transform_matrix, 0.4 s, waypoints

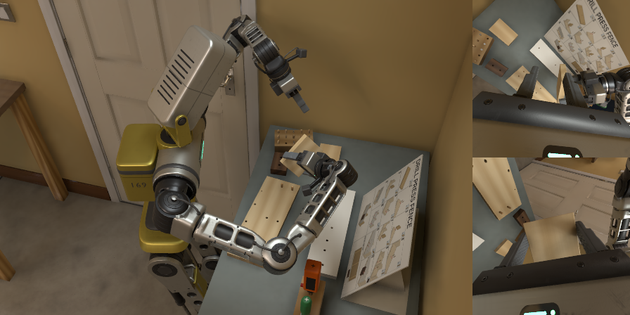R 389 40 295, -56 66 -51, -65 4 76, 82. L 405 153 434, 51 -11 -85, 23 -94 26, 44. Base. Camera 302 -1019 1445, -6 69 -73, 100 4 -5
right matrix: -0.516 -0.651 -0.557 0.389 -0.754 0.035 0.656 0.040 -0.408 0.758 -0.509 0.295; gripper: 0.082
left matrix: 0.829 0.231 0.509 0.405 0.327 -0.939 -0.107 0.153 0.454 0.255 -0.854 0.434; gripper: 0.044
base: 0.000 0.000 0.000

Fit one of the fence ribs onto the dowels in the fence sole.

right matrix: -0.695 -0.519 -0.499 0.402 -0.631 0.106 0.769 0.093 -0.346 0.849 -0.400 0.331; gripper: 0.071
left matrix: 0.829 0.231 0.510 0.405 0.328 -0.939 -0.107 0.153 0.454 0.255 -0.854 0.434
